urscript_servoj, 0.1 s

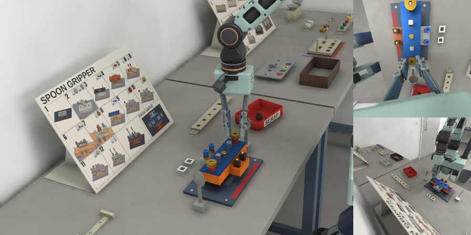R joints -2 11 -3 124 1 45 86, 404 -9 115, 0 0 -100, 100 3 0, 25. Torso joints 294. Base. Camera 122 1139 814, 32 -82 -48, -94 -32 -8
servoj([-0.0309, 0.1873, -0.0595, 2.1599, 0.0143, 0.7933, 1.4989])
rq_move(209)
set_torso([0.294])
set_base([0.000, 0.000, 0.0000])

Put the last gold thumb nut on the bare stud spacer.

servoj([-0.0901, 0.1921, -0.1236, 2.1614, 0.0312, 0.7889, 1.9456])
rq_move(223)
